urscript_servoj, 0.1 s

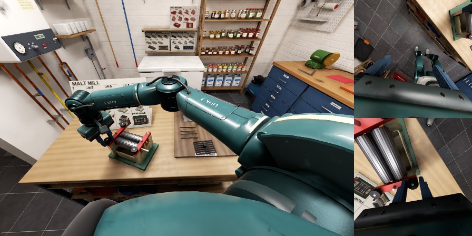R joints 86 -3 -98 55 -89 82 -154, 531 52 133, 1 -1 -100, -54 84 -1, 30. L joints 128 70 -94 128 121 -107 62, 298 271 368, 0 0 -100, 0 -100 0, 110. Torso joints 489. Base. Head -32 43. Camera 100 -44 563, 62 -39 -68, -53 -85 0
servoj([1.5097, -0.0605, -1.7027, 0.9631, -1.5614, 1.4285, -2.6852]) # right
rq_move(184) # right
servoj([2.2306, 1.2230, -1.6336, 2.2287, 2.1062, -1.8657, 1.0809]) # left
rq_move(0) # left
set_torso([0.489])
set_base([0.000, 0.000, 0.0000])
set_head([-0.5559, 0.7487])

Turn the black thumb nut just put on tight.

rq_move(255) # right
servoj([2.2306, 1.2238, -1.6336, 2.2288, 2.1061, -1.8659, 1.0803]) # left
set_head([-0.5531, 0.7483])
